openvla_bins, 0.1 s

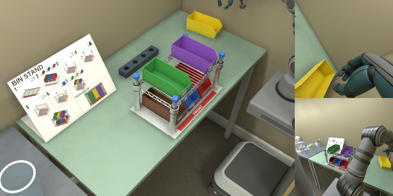R 403 -492 1707, -12 43 90, -83 -54 14, 16, tips 13 25 104, 18 53 105, 3 54 106. Base. Camera 1146, 1 -67 -74

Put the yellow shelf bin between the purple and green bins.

129 138 142 128 128 130 50 128 128 128 128 128 128 128 128 128 128 128 128
